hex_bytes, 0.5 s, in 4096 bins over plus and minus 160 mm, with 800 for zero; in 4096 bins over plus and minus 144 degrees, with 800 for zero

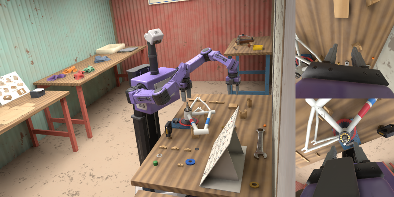R 181 724 1825, 1 100 1, -61 1 -79, 57. L 528 761 1910, 0 100 0, 85 0 -52, 46. Base. Camera 933, -5 35 93, 99 13 0

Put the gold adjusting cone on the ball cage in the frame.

7FC7FB7958008008006458018017A8800800800839800800800
